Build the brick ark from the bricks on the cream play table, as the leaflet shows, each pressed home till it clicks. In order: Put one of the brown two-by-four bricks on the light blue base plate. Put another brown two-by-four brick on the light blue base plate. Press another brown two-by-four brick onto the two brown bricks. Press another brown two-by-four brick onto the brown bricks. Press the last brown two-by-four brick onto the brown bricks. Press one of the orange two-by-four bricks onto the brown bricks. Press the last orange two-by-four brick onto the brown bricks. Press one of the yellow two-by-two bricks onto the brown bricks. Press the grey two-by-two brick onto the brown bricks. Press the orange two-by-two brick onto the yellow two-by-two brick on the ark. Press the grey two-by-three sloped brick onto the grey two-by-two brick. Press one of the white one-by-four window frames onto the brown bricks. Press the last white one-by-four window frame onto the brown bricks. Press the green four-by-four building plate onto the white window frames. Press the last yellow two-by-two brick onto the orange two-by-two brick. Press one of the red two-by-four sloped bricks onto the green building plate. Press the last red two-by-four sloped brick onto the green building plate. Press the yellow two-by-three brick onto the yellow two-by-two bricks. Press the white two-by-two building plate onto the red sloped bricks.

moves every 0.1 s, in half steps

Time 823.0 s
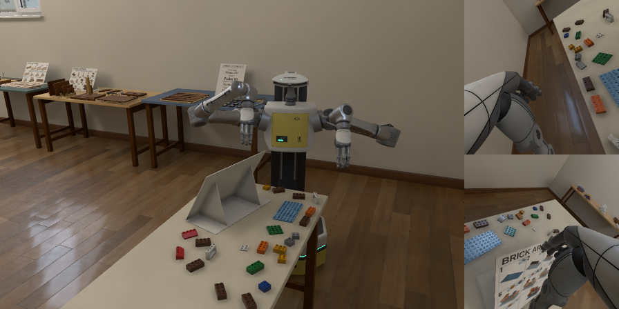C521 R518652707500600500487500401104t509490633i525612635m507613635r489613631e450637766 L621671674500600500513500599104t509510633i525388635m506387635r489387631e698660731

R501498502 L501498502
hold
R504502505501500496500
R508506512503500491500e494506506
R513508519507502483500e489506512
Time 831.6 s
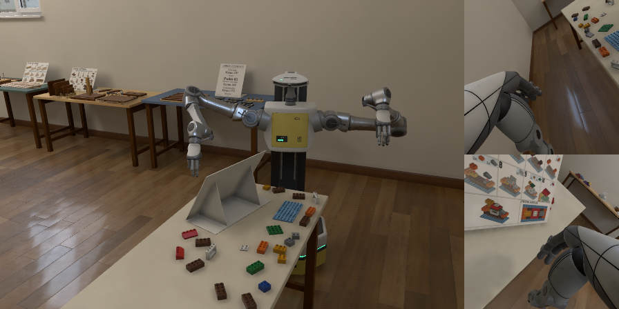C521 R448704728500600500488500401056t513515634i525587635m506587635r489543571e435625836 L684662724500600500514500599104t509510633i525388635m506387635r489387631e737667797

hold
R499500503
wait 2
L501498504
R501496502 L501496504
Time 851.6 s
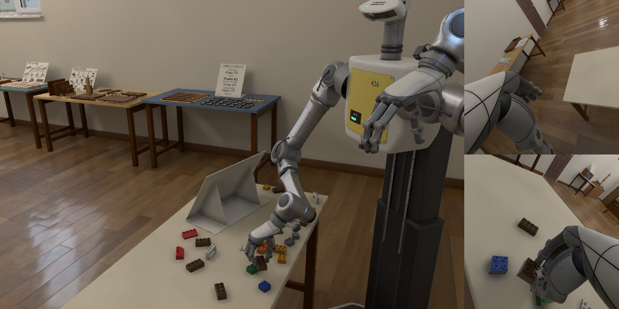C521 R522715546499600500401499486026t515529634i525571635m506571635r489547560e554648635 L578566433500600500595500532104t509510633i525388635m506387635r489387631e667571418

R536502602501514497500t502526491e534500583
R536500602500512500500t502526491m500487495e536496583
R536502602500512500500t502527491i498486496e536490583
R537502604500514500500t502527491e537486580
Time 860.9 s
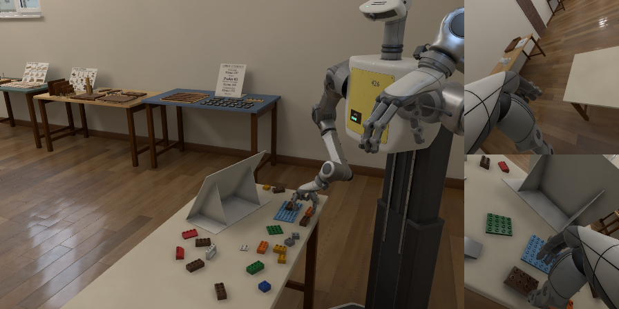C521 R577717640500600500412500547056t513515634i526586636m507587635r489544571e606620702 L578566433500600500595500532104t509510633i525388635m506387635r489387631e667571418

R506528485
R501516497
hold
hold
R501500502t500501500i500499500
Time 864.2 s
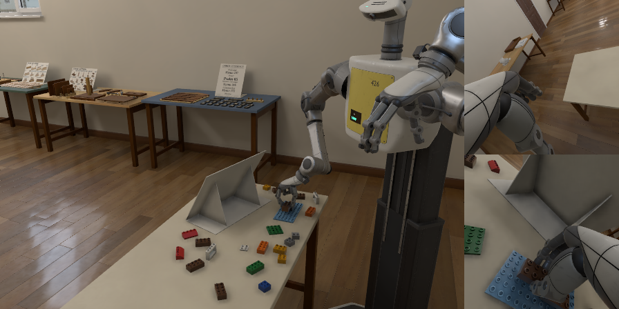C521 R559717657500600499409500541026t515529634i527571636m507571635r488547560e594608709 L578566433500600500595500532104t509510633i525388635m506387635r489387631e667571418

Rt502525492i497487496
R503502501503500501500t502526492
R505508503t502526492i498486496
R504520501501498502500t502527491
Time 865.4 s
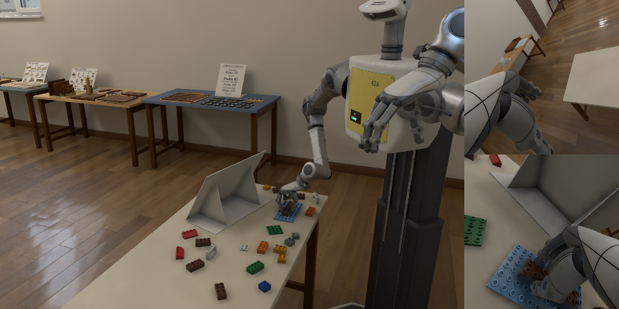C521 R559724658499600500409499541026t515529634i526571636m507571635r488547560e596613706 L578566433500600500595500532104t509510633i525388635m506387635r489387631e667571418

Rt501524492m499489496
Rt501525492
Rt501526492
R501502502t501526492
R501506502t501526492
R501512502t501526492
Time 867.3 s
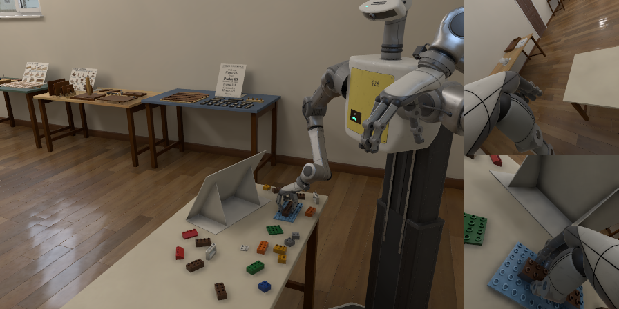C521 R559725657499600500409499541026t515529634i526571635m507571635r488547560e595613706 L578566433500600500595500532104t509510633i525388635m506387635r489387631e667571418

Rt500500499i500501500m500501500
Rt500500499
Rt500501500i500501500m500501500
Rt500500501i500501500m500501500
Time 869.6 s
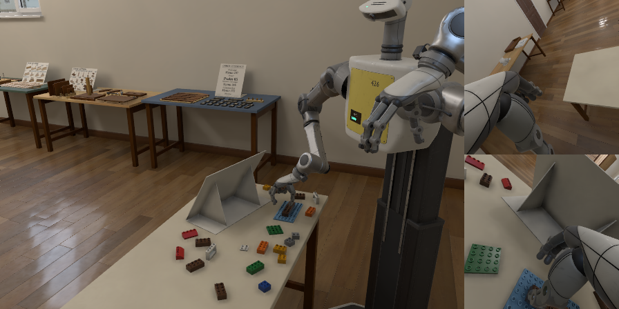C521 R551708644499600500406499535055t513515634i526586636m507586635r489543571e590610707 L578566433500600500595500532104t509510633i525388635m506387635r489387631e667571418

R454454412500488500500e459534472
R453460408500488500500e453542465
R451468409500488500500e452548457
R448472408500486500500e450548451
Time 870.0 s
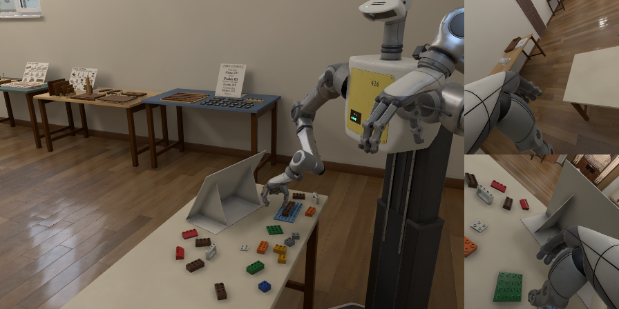C521 R541700624499600501404499526055t513515634i526586636m507586635r489543571e581619700 L578566433500600500595500532104t509510633i525388635m506387635r489387631e667571418

R448474408500486500500e448548446
R450478407498488501500e444546441
R449484405498488501500e442544435
R449486405500486500500e442540429
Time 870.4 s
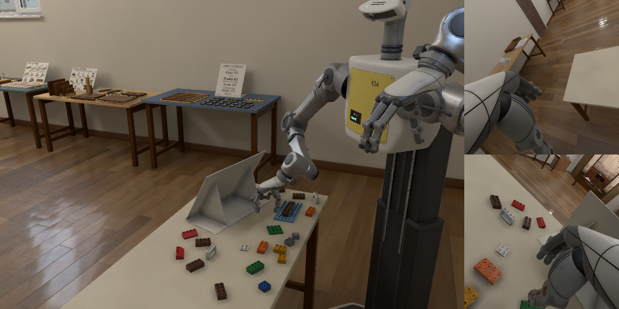C521 R530696603499600500401499517055t513515634i526586636m507586635r489543571e569629687 L578566433500600500595500532104t509510633i525388635m506387635r489387631e667571418

R448490406500486500500e441536425
R448494406498488501500e443530424
R448498406498488501500e444526422
R448500406500486500500e446520419
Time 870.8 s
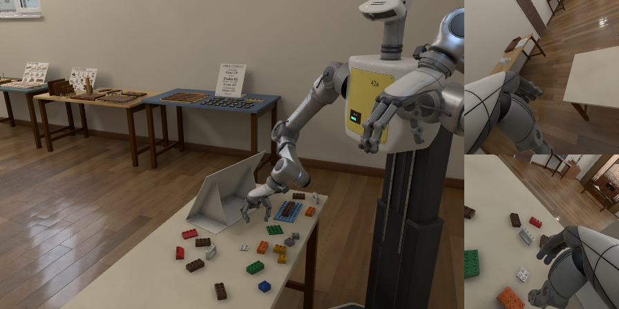C521 R519696585499600500400499509055t513515634i526586636m507586635r489543571e557636670 L578566433500600500595500532104t509510633i525388635m506387635r489387631e667571418

R448504408500486500500e449516418
R448508408498488501500e452510419
R450512407498488501500e456508418
R450516407498486501500e460504416
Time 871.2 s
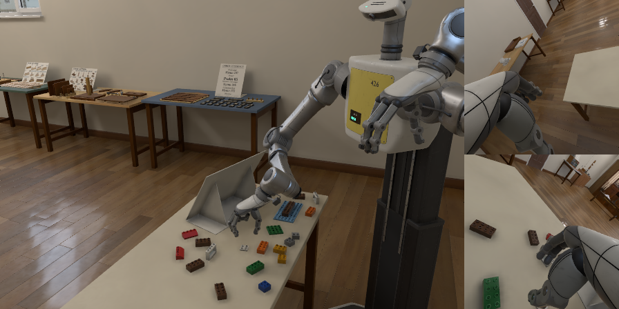C521 R507698562500600501400500498055t513515634i526586636m507586635r489543571e547638652 L578566433500600500595500532104t509510633i525388635m506387635r489387631e667571418

R449520410498486501500e464502417
R449524411498488501500e468498416
R451530411498488501500e473496412
R451534411496488501500e479494410
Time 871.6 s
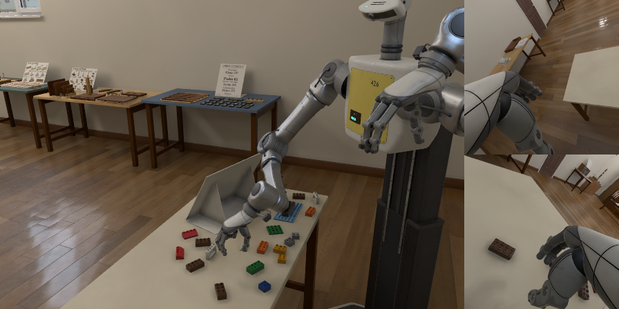C521 R496705542500600501401501488055t513515634i526586636m507586635r489543571e539638633 L578566433500600500595500532104t509510633i525388635m506387635r489387631e667571418

R451538415496488501500e484494408
R454542418498488501500e489494404
R460546429499490503500e497494408
R467546444497492503500
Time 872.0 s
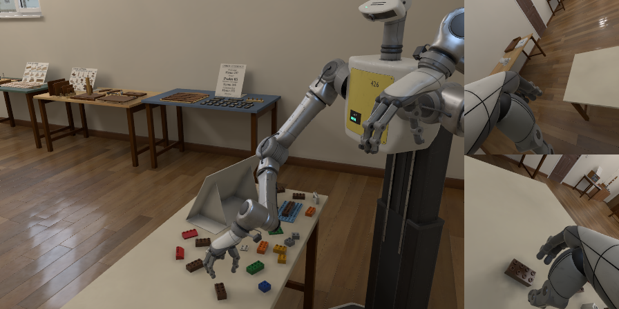C521 R486714525500600501402501480055t513515634i526586636m507586635r489543571e537637613 L578566433500600500595500532104t509510633i525388635m506387635r489387631e667571418

R480542465
R491534484498498501500
R497518497
hold
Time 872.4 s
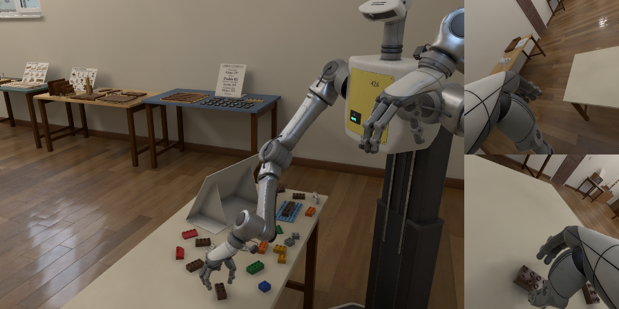C521 R484720520500600501402501479055t513515634i526586636m507586635r489543571e539637603 L578566433500600500595500532104t509510633i525388635m506387635r489387631e667571418

hold
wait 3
R501498504
hold
R501498504
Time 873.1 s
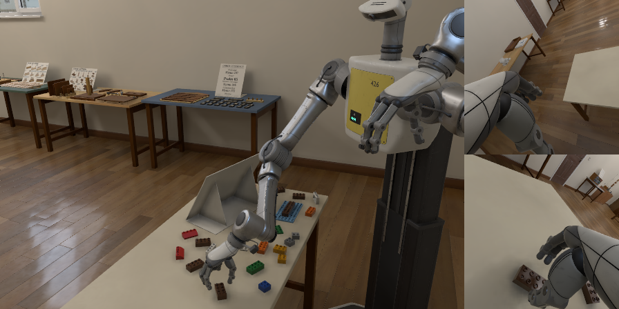C521 R484720521500600500402500479055t513515634i526586636m507586635r489543571e539637604 L578566433500600500595500532104t509510633i525388635m506387635r489387631e667571418

hold
hold
R502504506t500502500i500498500m500498500
R503510509498500501500t501506500i500494500m500495500
R503522508t501509500i500491500m500492500
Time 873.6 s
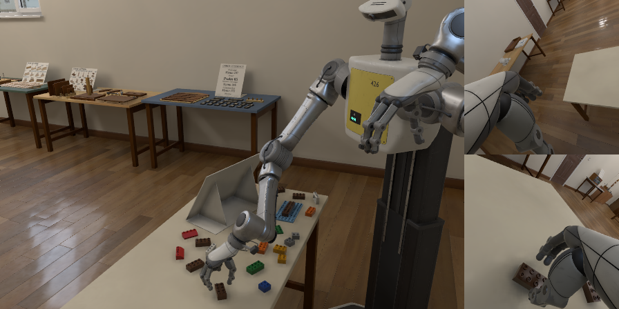C521 R484722522500600500402500479047t513519634i526582636m507583635r489543571e540637604 L578566433500600500595500532104t509510633i525388635m506387635r489387631e667571418

R501532504t502510500i500490500m500490500
R503526501t502510500i500490500m500489500
R503512501t502510500m500490500
Rt500503500i500494500m500495500
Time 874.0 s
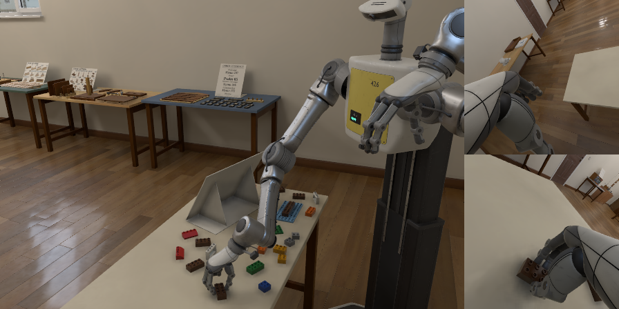C521 R484727521500600500402500479028t515528635i526572636m507572636r489543571e542638601 L578566433500600500595500532104t509510633i525388635m506387635r489387631e667571418

R503500503t500505498i499495498m500497498
Rt502519494i498489497m500491496r500501497
Rt503531489i497485495m499487494r500500497
Rt503534488i498484495m499485494r500500497
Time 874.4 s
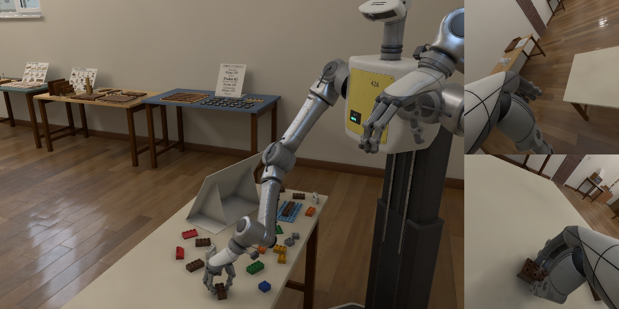C521 R485727522500600500402500479026t515529634i525571635m507571635r489544568e542639601 L578566433500600500595500532104t509510633i525388635m506387635r489387631e667571418

Rt504534487i498482494m499484493r500500497
Rt503534487r500500497
R501496504t503533487r500500497
R502478512500498500500t503532488i497483494m500485494r500501497
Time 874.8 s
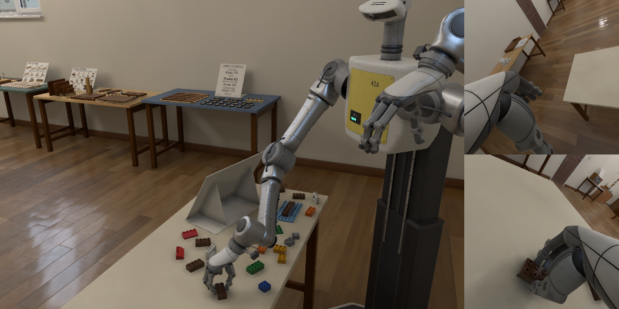C521 R485726522500600500402500479025t515529634i526571635m507571635r489544564e542639602 L578566433500600500595500532104t509510633i525388635m506387635r489387631e667571418

R504456526500494500500t503530489i497484495r500501497e475490551
R511450558500490500500t503529490m499486495r500501497e469488590
R518456587500486500500t502528490i498485495r500501498e476490618
R525470606500484500500t502527491m499487495e485488627
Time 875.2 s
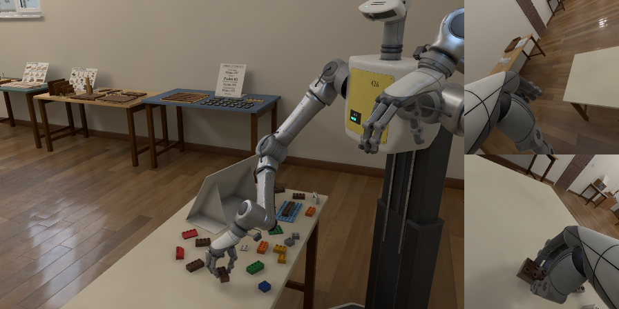C521 R487717535499600500404499471026t515529634i526571635m507571635r489545561e537637620 L578566433500600500595500532104t509510633i525388635m506387635r489387631e667571418

R526480609499482498500t502526491i498485496r500501499e493484625
R530488608499482498500t502526491i498486496e499480618
R532492608499482498500t502526492m499488495e506474614
R533496607501482497500t502525492e513470608
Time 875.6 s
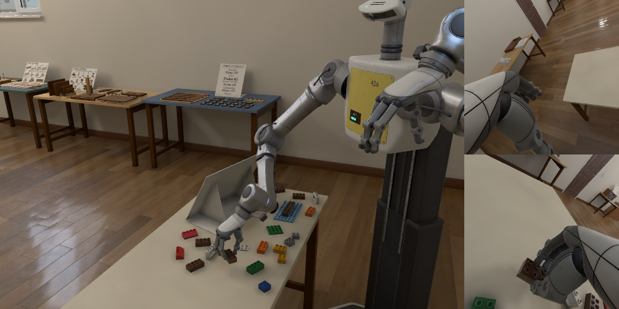C521 R493714558499600499409499459026t515529634i526571636m507571635r489546560e537633646 L578566433500600500595500532104t509510633i525388635m506387635r489387631e668571418

R536498608502482499500t502524492e518468604
R540498607500482500500t502524493i498487496e521464601
R544496606499480498500t502525492
R545496605499480498500t502526492i497486496
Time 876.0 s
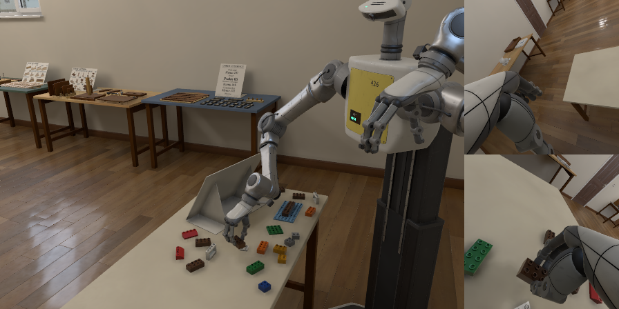C521 R501714580499600500415499447026t515529634i526571636m507571635r489546560e542626668 L578566433500600500595500532104t509510633i525388635m506387635r489387631e668571418

R547498604499482498500t502526492
R551498603499482498500t502527491
R552498601499480498500t502527491e540452577
R554498600500480500500t502527491e543450572
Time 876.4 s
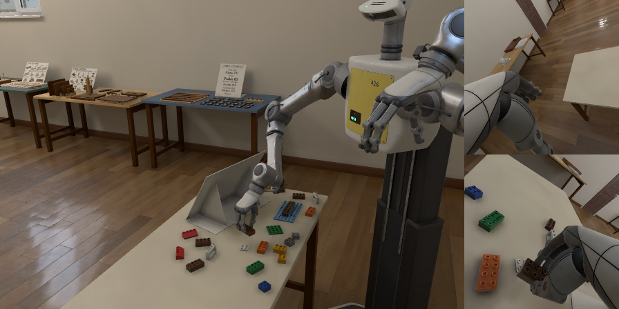C521 R512713601499600500424499435026t515529634i525571636m507571635r489546560e551616687 L578566433500600500595500532104t509510633i525388635m506387635r489387631e667571418

R556498599500482500500t502527491
R559498596499482498500t502527491
R563498595499482498500t502527491
R564498592499482498500t502527491
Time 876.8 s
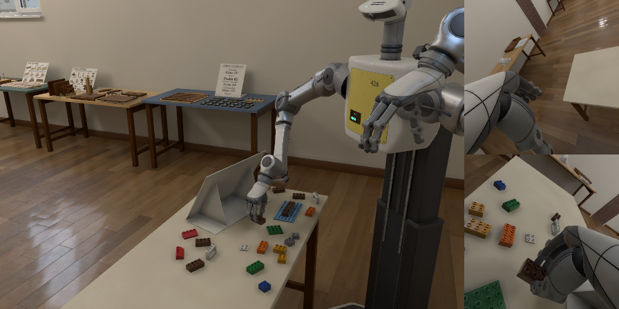C521 R524712621499600500433500426026t515529634i525571636m507571635r489546560e564607700 L578566434500600500595500532104t509510633i525388635m506387635r489387631e667571418

R566498592500480500500t502527491
R568498591500480500500t502527491
R571500588499482498500t501527491
R573500585499482498500t501527491i499485495
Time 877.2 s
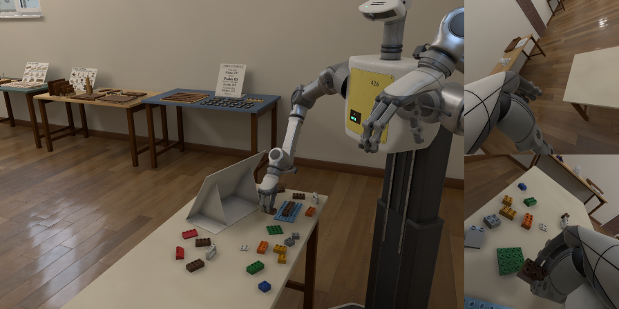C521 R538712640500600500444500417026t515529634i525571636m507571635r489546560e584602710 L578566434500600500595500532104t509510633i525388635m506387635r489387631e667571418

R575500587500482500500t501527491
R579502585500482500500t501527491
R578506582500484500500t501527491i498486496
R572512571500486500500t501527491
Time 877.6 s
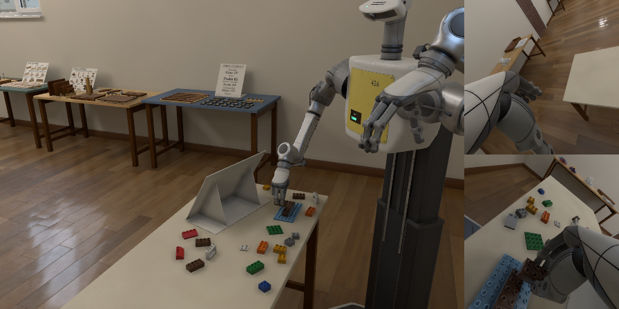C521 R554712657500600500455499411026t515529634i527570636m507571635r489546560e607599713 L578566434500600500595500532104t509510633i525388635m506387635r489387631e667571418

R562518559500488500500t501527491
R544524542502492499500t501527491
R525526525502494499500t501527491e526518489
R512516511t501526491
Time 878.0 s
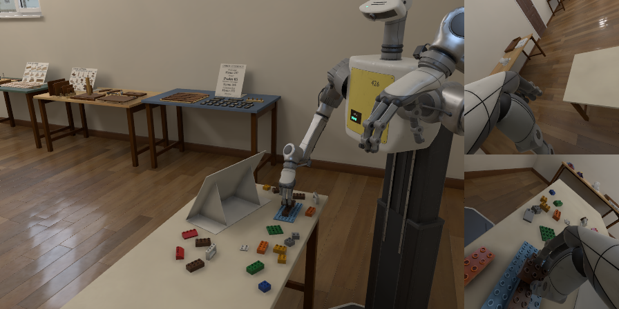C521 R562717664500600500460500408026t515529634i527571636m507571635r489546560e618601712 L578566434500600500595500532104t509510633i525388635m506387635r489387631e667571418

Rt501526491
Rt501526492
Rt501526492
Rt501526492
Rt501526492
R500500500t501526492i497487496m500489496
R501500497t501526492
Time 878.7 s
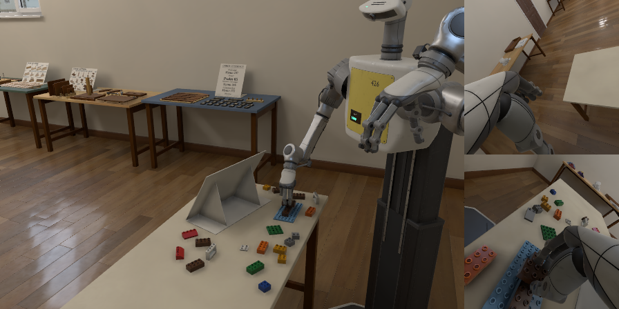C521 R562717665500600500461500408026t515529634i526570636m507571635r489546560e618602711 L578566434500600500595500532104t509510633i525388635m506387635r489387631e667571418

Rt501526492
Rt501525492
Rt501525492
Rt501525492
R501502502t501526492
R501504502498502501500t501526492m499488496
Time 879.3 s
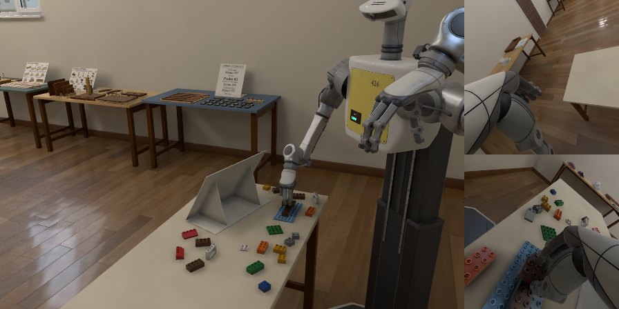C521 R562718665500600500461500408026t515529634i526571636m507571635r489546560e618602711 L578566434500600500595500532104t509510633i525388635m506387635r489387631e667571418

R501506502498504501500t501526492
R503506501t501526492
R500506500t501526492
R500506500t501525492
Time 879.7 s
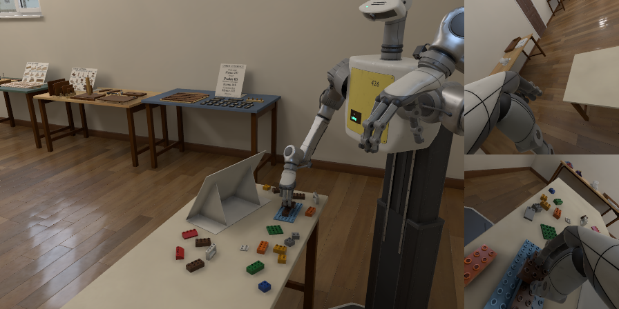C521 R562719665500600499459499409026t515529634i525571636m507571635r489546560e619604710 L578566434500600500595500532104t509510633i525388635m506387635r489387631e667571418

R502506499t501525492m499489496
Rt501525492
Rt501525492
Rt501525492
Rt501526492
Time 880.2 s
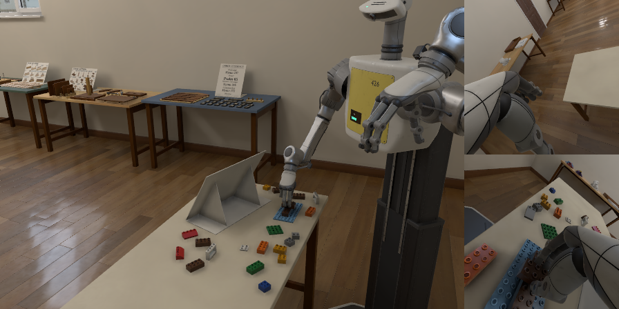C521 R562720665500600499459499409026t515529634i525571636m506571635r489546560e619604710 L578566434500600500595500532104t509510633i525388635m506387635r489387631e667571418

R500504500t501526492
R500508500t500526492i499487496
R501512502t500525492
R503518501t500525492
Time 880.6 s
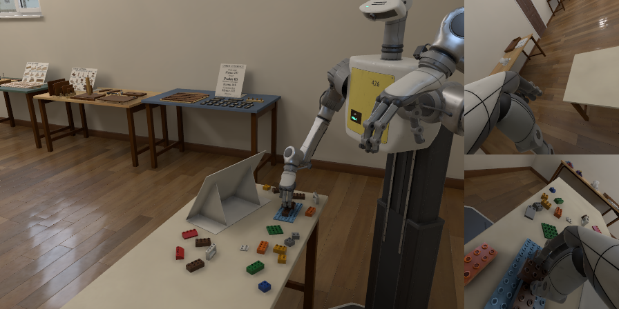C521 R562721665500600499459499409026t515529634i526570636m506571635r489546560e619605710 L578566433500600500595500532104t509510633i525388635m506387635r489387631e667571418

R502516499t500526492
R503514501t503527491i497486496m500488495
R501510502t503530490i497485495m500487495
R501502502t503531489i498484495m499486495
R501500502t503532488m499486494
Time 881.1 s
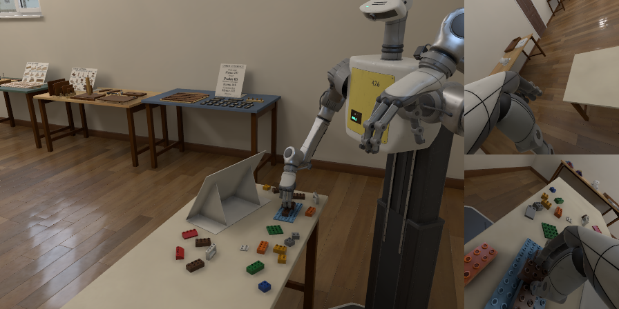C521 R562721665500600499459499409026t515528634i526570635m507570635r489546560e619605710 L578566433500600500595500532104t509510633i525388635m506387635r489387631e667571418

Rt503532489
Rt503531489
Rt503529490i497484495
Rt503528491i497485495m499487495
Rt501515497i499492498m500493498
Rt500501500i501500500m501500500
Rt500499500m500501500
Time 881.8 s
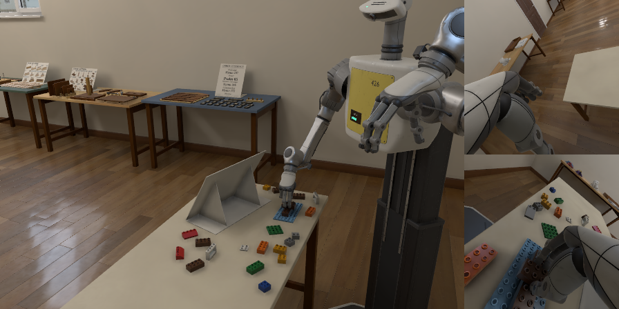C521 R562721665500600499459499409027t515527634i527571636m507571635r489546560e619605710 L578566433500600500595500532104t509510633i525388635m506387635r489387631e667571418

Ri500501500
Rm500501500
Rt500500499i500501500
Rt499496500i500505500m500505500r500500501
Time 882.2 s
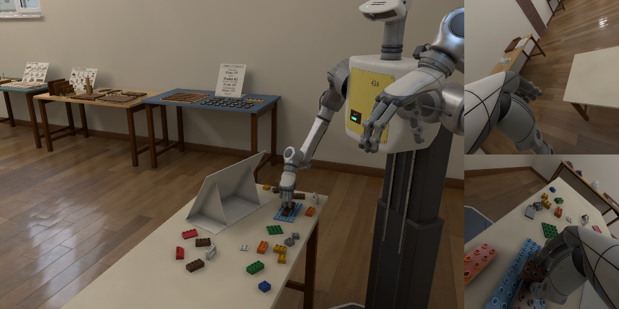C521 R562721665500600499459499409031t515526634i527573636m507573635r489546560e619605710 L578566434500600500595500532104t509510633i525388635m506387635r489387631e667571418

Rt499492500i499510500m500508500r500498505
R502498499t499491500i499511500m500510500r500499506
Rt499491500i499510500m500510500r500499506
Rt499491500i500509500m500511500r500499506
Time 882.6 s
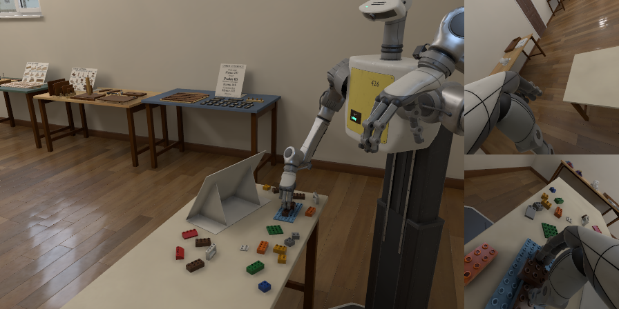C521 R562721665500600499459499409055t513515634i526586636m507586635r489544567e619605710 L578566434500600500595500532104t509510633i525388635m506387635r489387631e667571418

Rt498491500i500510500m500511500
Rt498490500i500510500m500511500
Rt498490500i500510500m500510500r500500501
Rt499492500i500508500m500508500
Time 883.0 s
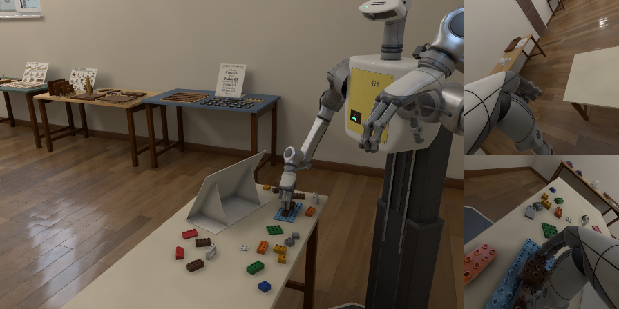C521 R562721665500600499459499409081t511503634i526599636m507600635r489544571e619605710 L578566434500600500595500532104t509510633i525388635m506387635r489387631e667571418

hold
hold
hold
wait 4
R501488502
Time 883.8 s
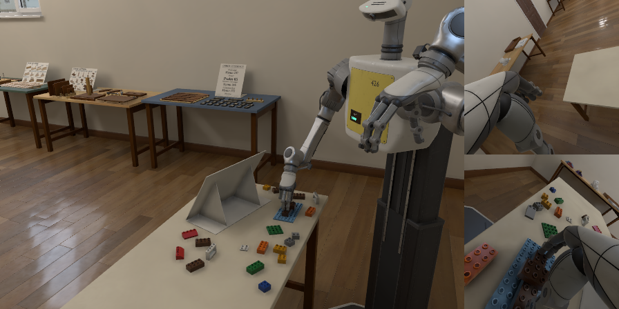C521 R562721665500600499459499409087t510500634i526602636m507603635r489544571e619605710 L578566434500600500595500532104t509510633i525388635m506387635r489387631e667571418

R500466506500502500500
R499452523500510500500
R497454549500522500500
R496468569500530500500
